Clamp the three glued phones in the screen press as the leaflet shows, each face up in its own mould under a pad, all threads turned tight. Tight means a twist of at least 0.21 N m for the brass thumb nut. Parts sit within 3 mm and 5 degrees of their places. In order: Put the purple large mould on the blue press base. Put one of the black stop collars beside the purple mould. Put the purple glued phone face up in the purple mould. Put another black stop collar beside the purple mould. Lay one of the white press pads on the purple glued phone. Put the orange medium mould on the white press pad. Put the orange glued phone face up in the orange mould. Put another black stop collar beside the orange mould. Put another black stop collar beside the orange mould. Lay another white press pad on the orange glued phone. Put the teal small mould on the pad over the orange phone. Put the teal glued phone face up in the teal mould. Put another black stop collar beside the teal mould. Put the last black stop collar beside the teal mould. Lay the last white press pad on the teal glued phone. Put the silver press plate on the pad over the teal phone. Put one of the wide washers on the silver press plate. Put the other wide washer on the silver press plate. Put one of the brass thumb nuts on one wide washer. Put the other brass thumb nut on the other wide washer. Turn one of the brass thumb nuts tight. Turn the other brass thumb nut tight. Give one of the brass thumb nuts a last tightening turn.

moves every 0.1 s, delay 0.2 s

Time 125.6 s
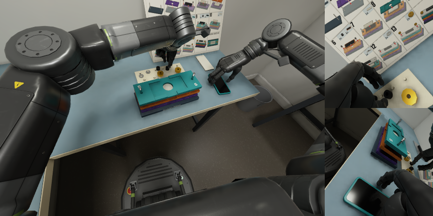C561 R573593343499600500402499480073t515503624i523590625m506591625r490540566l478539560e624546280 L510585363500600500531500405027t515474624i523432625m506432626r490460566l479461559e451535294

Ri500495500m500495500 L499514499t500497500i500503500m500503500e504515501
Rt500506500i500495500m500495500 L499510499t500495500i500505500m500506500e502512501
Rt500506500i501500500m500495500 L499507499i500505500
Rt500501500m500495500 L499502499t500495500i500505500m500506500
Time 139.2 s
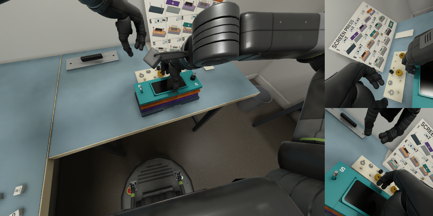C561 R510568320501600501464500593074t515502624i523591625m506591625r490541561l478540554e598523303 L481551334500600500454500411027t515474624i524433626m507432626r490460566l478461559e401519276

R559493484r500500502l500500502e557516456 L523542536501491500500
R558497484499500501500r500500502e553519451 L523541535501491500500
R546498486r500500502 L522540535501492500500
R531499490r500500502l501500501 L520539534501492500500
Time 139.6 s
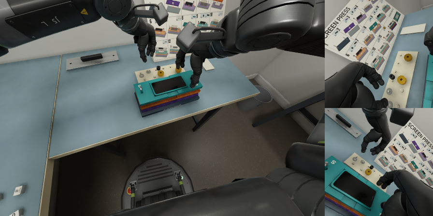C561 R525559316500600501464499593074t515502624i523591625m506591625r490541563l478540558e612524292 L489566347500600499464499407027t515474624i524433626m507433626r490460566l478461559e412526284

R516499495r500499501 L516532528501493500500
Rr500499501 L511522519501495500500
R500498499 L505510509
hold
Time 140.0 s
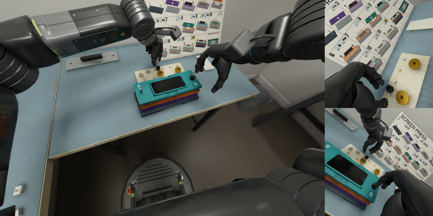C561 R538559313499600500464500593074t515502624i523591625m506591625r490541566l479539559e623530279 L496581360500600499473499404027t515474624i524433626m507432626r490460566l478461559e424533291

hold
hold
hold
R501501503500503500500t500502500 L500506500
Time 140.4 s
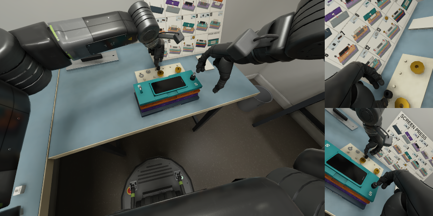C561 R538559313500600500464500593074t515502624i523591625m506591625r490540566l479539560e624530279 L498584362500600500475500403027t515474624i524433626m507433626r490460566l478461559e427535292

R503503508500506500500t500507500i500497500m500497500r500500499l500500499 L500512500
R506507517500512499500t500503500i500498500m500498500r500501500l500499500 L500518500
R508509524500517499500t500504500i500498500m500498500r500501500 L499517500t500497500i500504500m500503500
R510511528501521500500t500511500i500494500m500494499r500500498l500500499 L499513499t500495500i500506500m500506500
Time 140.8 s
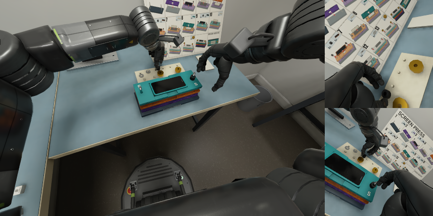C561 R539560315500600500469500595069t515506624i523590625m506590625r490540566l479539559e623530279 L498587362500600500475500403027t515474624i524433626m507433626r490460566l478461559e428536292

R510511529501521500500t500502500i500499500m500499500r500499500l500501500 L499507499t500495500i500506500
R511512529501521500500t500498500i500499500m500499500 Lt500495500i500506500m500506500
R511512529500521500500l500500501 Lt500495500i500506500m500506500
R511512529500521500500e490499512 Lt500495500i500507500m500506500
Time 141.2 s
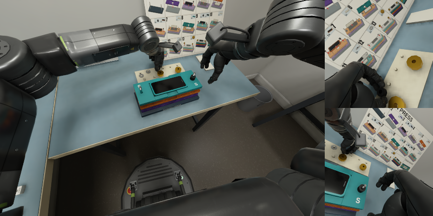C561 R543564325500600500494500600060t515511624i523586625m506587625r490540565l479539559e621530283 L498591363500600500475500403017t515470625i524438626m507438626r490460566l478461559e428538292

R510511529501522499500 Lt500500499m500500499
R510511529501522499500 Lt500493498i499504498m500503498
R510512529501521500500 L499501498t501489497i499504498m499504498r500500497l501500497
R511512530500521500500
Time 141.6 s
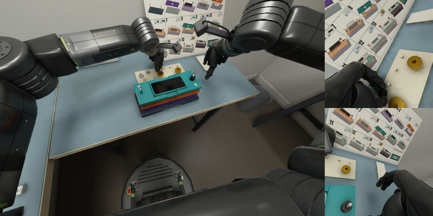C561 R547569337500600500522500598065t515507624i523587625m506587625r490540566l478539560e617531288 L498592363500600500475500403014t515470625i525442627m507440626r490460566l478461559e428539292

R511512529500521500500 Lm499505498
R510511529501521499500 Lt501491498m500505498r500500497l501500498
R510511528501521499500 Ll500500498
R510511529501521499500e482500516
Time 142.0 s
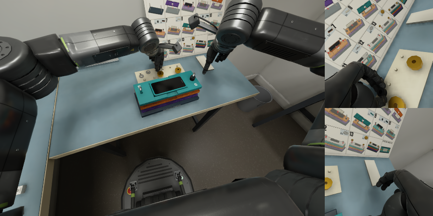C561 R551574348500600500547500588065t515507624i523587625m506587625r490540566l478539560e612532293 L498592363500600500475500403012t515468625i525441626m506441626r491460563l479461556e428539292

R511511529500521500500 Lr499500497l500499498
R511511530501521500500
R511511529501521500500
R511512528501521500500 Li498505498r500499499l500499499
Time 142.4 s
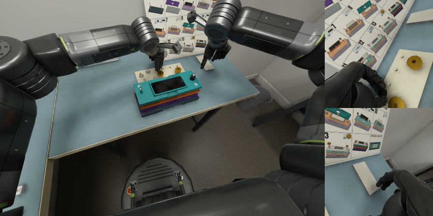C561 R556579360500600500570500572065t515507624i523587625m506587625r490540566l478539560e606532299 L498591363500600500475500403012t515468625i525441626m506441626r490460560l479460554e428539292

R510512529500521500500
R510511529500521500500
R509510527501520499500 Lr500499499
R508508521501516499500
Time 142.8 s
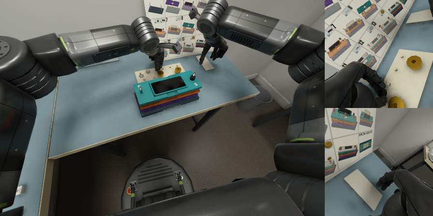C561 R560584371500600500586500550065t515507624i523587625m506587625r490540566l478539560e598534305 L498591363500600500475500403012t515468625i524441626m506441626r490459558l478459553e427539292

R505506514501511499500
R503502507
R501500502501502500500
hold
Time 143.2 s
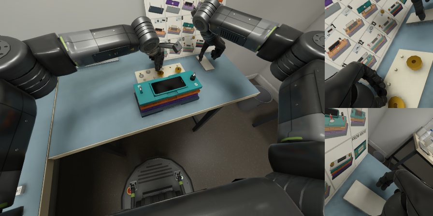C561 R563587379501600500594499533065t515507624i523587625m506587625r490540566l478539560e590537309 L498591362500600500475500403012t515468625i524441626m506441626r490459558l478459553e428538292

R499498499
hold
R499501499 L499498499
R498507500e496501502 L499494499
R498512500 L499486499
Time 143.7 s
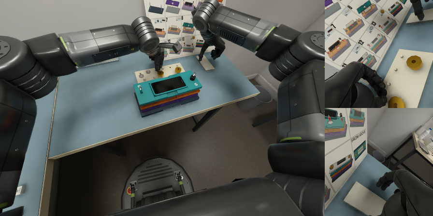C561 R563587379501600500595499532065t515507624i523587625m506587625r490540566l478539560e589537310 L498591362500600500475500403012t515468625i524441626m506441626r490459558l478459553e428538292

R498513500 L499475499500502500500
R500511499t500505500i500495500m500495500 L497468490500505500500
R500508499 L493466474500510500500
R500504499500501500500t500505500i500495500m500495500 L488468458500513499500
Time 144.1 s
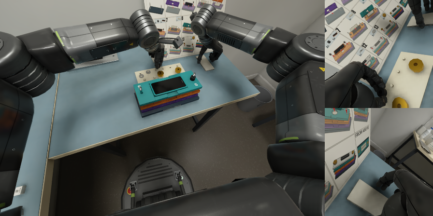C561 R562592379501600500595499532065t515507624i523587625m506587625r490540566l478539560e589538310 L498586362500600500474500403013t515469625i524441626m506441626r490459558l478459553e428536292

R499501498t500505500i500495500m500495500 L485472449500514499500
Ri500495500m500495500 L485475445500514500500
Ri500495500m500495500 L485477444500515500500
Rt500499500i500499500m500495500 L485477444499515500500
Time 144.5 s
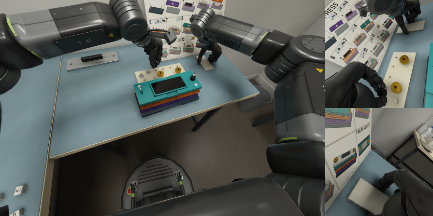C561 R562593380500600500595499531054t515511624i523580625m506580625r490540566l478539560e589539310 L494575348500600501459501409013t515469625i524441626m506441626r490459558l478459553e417531288

Rt500504500i500499500m500499500 L485477444499515500500
Rt500509500i500498500m500499500r500501498l501500497 L485476445499514500500e469490477
Rr500500497 L485476444499514500500e471489476
Ri500497499m500498499r500500497 L487480452499513500500
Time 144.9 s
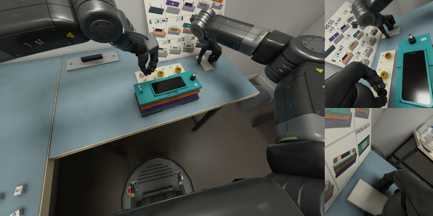C561 R563593380500600500595499531052t515511624i523578625m506578625r490540566l478539560e589539310 L489567328500600501443501418013t515469625i524441626m506441626r490459558l478459553e403527280

Rt501509499i500496499m500496499r500500497l500500497 L490485463499510500500
L494490477499506500500
Rr500500497
Rr500500497l500501498
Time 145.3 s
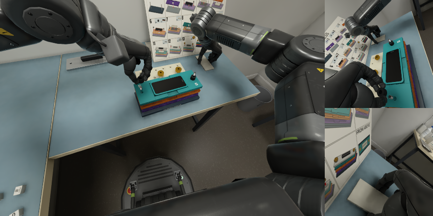C561 R563593380500600500595500531050t515512624i524577625m506578625r490540561l479539555e589539311 L485559310500600501431501428013t515469625i524441626m506441626r490459558l478459553e393524271

hold
hold
Rr500501499l500501499 L500499499
hold
L501499499
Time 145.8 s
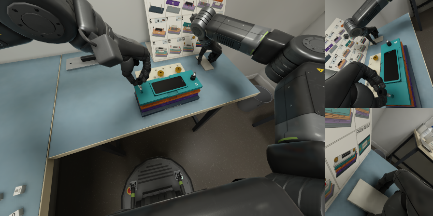C561 R562593380500600500595500532050t515512624i524577625m506577625r490541558l478541553e589539310 L485559310500600500430500428013t515469625i524441626m506441626r490459558l478459553e393524271

Rr499501499
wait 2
L499505500
L499511500
L498513500
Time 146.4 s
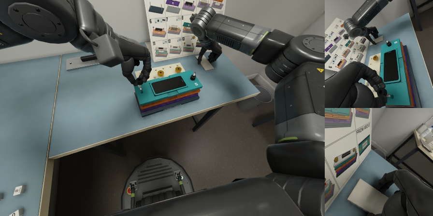C561 R563593380500600500595500532050t515512624i524577625m506577625r490542558l478541553e589539310 L485559310500600500430500428013t515469625i524441626m506441626r490459558l478459553e393523271

L499510500
L499507500
L500505499t500491497i500504499r500499500
L500504499
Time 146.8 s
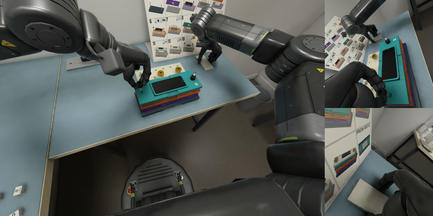C561 R563593380500600500595500532050t515512624i524577625m506577625r490542558l478541553e589539310 L485563310500600500430500428013t515469625i524441626m506441626r490459558l478459553e392526271

L500503499
hold
hold
hold
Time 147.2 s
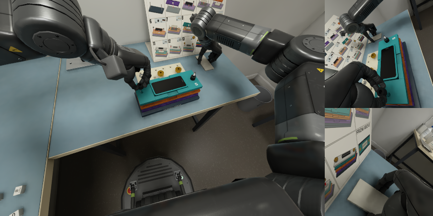C561 R563593380500600500595500532050t515512624i524577625m506577625r490542558l478541553e589539310 L485565310500600500430500428012t514468624i524441626m506441626r490458558l478459553e392527271

R501497499 L500507499
R501491499500499499500 L500514499
R500481499500497499500 L500517499
R497471497500493500500 L500514499t501493499i499503499m500504499
R489469488500487500500e510485493 L500509498t500498500i500501500m500501500
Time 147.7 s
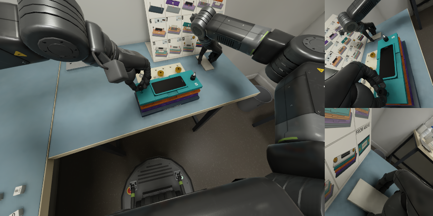C561 R563592380501600500595499532050t515513624i524577625m506577625r490542558l478541553e589539310 L484568310500600500431500428012t514468624i524441626m506441626r490458558l478459553e392528271

R480472477500482500500e514485491 L499505499t500501500i500499500m500499500
R472476469500479500500e515486490 Li500499500
R470479467500479500500 L499499499t500502500i500498500m500498500
R468479466500479500500 L500493499t500502500i500497500m500497500
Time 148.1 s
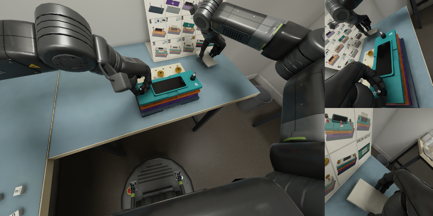C561 R559583376501600500589499545050t515513624i524577625m506577625r490542558l478541553e593534308 L485572310500600500430500428014t514470625i525441626m506440626r490458558l478459553e392531271

R468479465500479500500 L500484499i500498500m500498500
R468480465499479500500 L500468499500498500500t500506499i500491499m500493499r500500502l500500502
R468480465499479500500 L498455500500495500500m500493499r500500503l500500503e504474496
R468480466499479500500 L492454506500489500500t501503500i499494500r500500504l500501503
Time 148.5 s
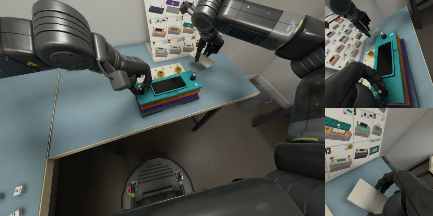C561 R548575364501600501574499567050t515513624i524577625m506577625r490542558l478541553e597531305 L485570310500600500431500428019t514472625i524438626m506437626r490458558l478459553e392530271

R468480465500479500500e500487497 L483464514500484500500m500498500r499500503l500500503
R468480466500479500500 L471486525500481500500r500502504l500500502
R467480466499479500500 L462504533500481500500r500502504l500500502
R467480466499479500500 L457515538500482500500
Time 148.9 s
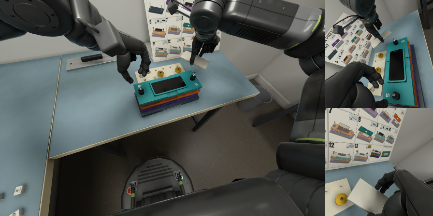C561 R536568351501600501553499585050t515513624i524577625m506577625r490542558l478541553e597527304 L482556313500600500440500420031t515476624i524430626m506430625r490458562l478460556e393521270

R468480466499479501500 L456517539500482501500
R469480466500479501500 L456517538501482501500r500500501l501501501
R470482466500479500500e491488502 L457517537501482501500
R472487468500478500500e492490501 L457517538501482500500
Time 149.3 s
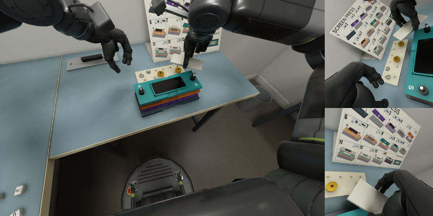C561 R525562339501600500528499596050t515513624i524577625m506577625r490542558l478541553e596523304 L467559326500600499460499408030t515476625i523430626m506430625r490460565l478460558e389524267

R475493472499479500500 L457517538500482500500l500501501
R479503477499479500500 L457517539500482500500e500506502
R483510481500479500500 L457516539501482500500e502506504
R488520485500479501500 L458516539501482501500
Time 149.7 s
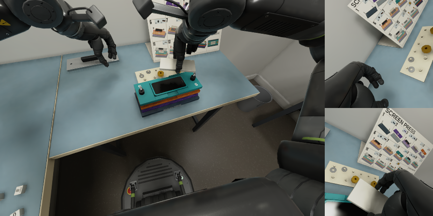C561 R514557327501600501500499600050t515513624i524577625m506577625r490542558l478541553e593519305 L451566341500600500483500402030t515476625i523430626m506430625r490460566l479461559e387528266

R492526489499480501500 L457517538501482501500
R495526494499484501500 L458517538501482501500
R498521497500489500500 L457516538501482500500
R499511498500494500500 L458516538500482500500
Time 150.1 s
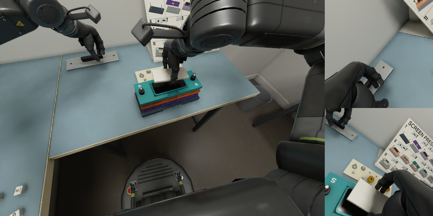C561 R509563321500600500474500596050t515513624i524577625m506577625r490542558l478541553e594524305 L435572355500600499506499400030t515476625i523430626m506430625r490460566l478461560e388531268

L459515536500483500500
L468512529501486501500
L478508520501490501500
R501499499 L489503510
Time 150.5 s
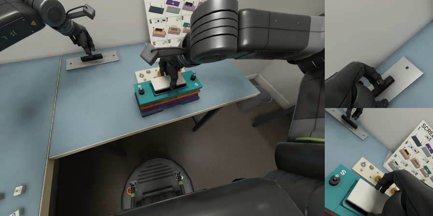C561 R508569320500600500464500593050t515513624i524577625m506577625r490542558l478541553e596528305 L418579369500600499529499404030t515476625i523430626m506430625r490460566l478461560e393534273

hold
hold
hold
L501507499
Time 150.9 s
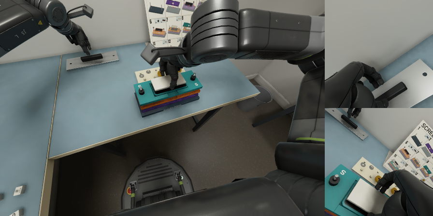C561 R508569320500600500464501593050t515513624i524577625m506577625r490542558l478541553e596528305 L412581375500600499537500407030t515476625i523430626m506430625r490460566l478461560e396536276

L502514498
L502514498
hold
R500498499
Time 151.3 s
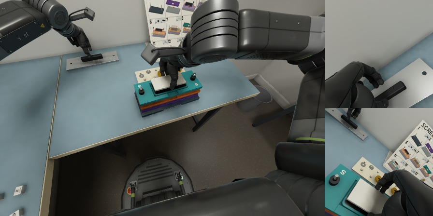C561 R508569320500600500464501593050t515513624i524577625m506577625r490542558l478541553e596528305 L412584375500600500537500407030t515476625i523430626m506430625r490460566l478461560e396537276

hold
hold
R502503498501499501500 L500506499
R503507498t500506500i500497500m500498500r500501500 L500512499t500497500i500504500m500503500
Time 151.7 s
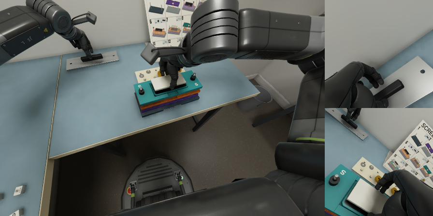C561 R508569320500600500464501593050t515513624i524577625m506577625r490542558l478541553e596528305 L413585375500600500537500407030t515476625i523430626m506430625r490460566l478461560e396538276

R503509498t500502500i500499500m500499500r500501500 L500513499t500494500i500507500m500505500
R502506498500500501500t500499500i500501500m500501500r500499500 L501507499m500505500
R501503498t500499500i500501500m500501500r500499500 Lt500495500i500507500m500505500
Rt500498500i500502500m500502500 Lt500496500i500507500m500505500
